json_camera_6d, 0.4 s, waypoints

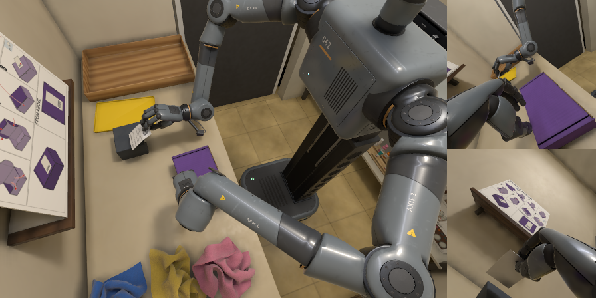R -280 -79 825, -86 45 25, -41 -29 -87, 0, tips 17 41 123, 24 53 124, 6 54 124, -13 50 120. L -96 129 704, -5 45 89, 41 82 -39, 34, tips 17 -22 124, 26 -72 125, 6 -72 125, -15 -73 121. Base. Camera 857, 4 -49 -87
{"right": {"position": [-0.280, -0.079, 0.825], "rotation": [0.321, 0.844, -0.430, -0.405, -0.288, -0.868], "gripper": 0.000, "thumb": [0.017, 0.041, 0.123], "index": [0.024, 0.053, 0.124], "middle": [0.006, 0.054, 0.124], "ring": [-0.013, 0.050, 0.120]}, "left": {"position": [-0.096, 0.129, 0.704], "rotation": [0.911, -0.349, 0.221, 0.411, 0.823, -0.392], "gripper": 0.034, "thumb": [0.017, -0.022, 0.124], "index": [0.026, -0.072, 0.125], "middle": [0.006, -0.072, 0.125], "ring": [-0.015, -0.073, 0.121]}, "base": [0.000, 0.000, 0.000]}

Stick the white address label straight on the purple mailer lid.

{"right": {"position": [-0.149, 0.005, 0.773], "rotation": [0.321, 0.843, -0.430, -0.403, -0.290, -0.868], "gripper": 0.000, "thumb": [0.019, 0.050, 0.120], "index": [0.023, 0.046, 0.121], "middle": [0.006, 0.050, 0.123], "ring": [-0.013, 0.049, 0.120]}, "left": {"position": [-0.096, 0.129, 0.703], "rotation": [0.911, -0.349, 0.222, 0.411, 0.823, -0.392], "gripper": 0.034, "thumb": [0.017, -0.022, 0.124], "index": [0.026, -0.072, 0.124], "middle": [0.006, -0.072, 0.125], "ring": [-0.015, -0.072, 0.121]}, "base": [0.000, 0.000, 0.000]}
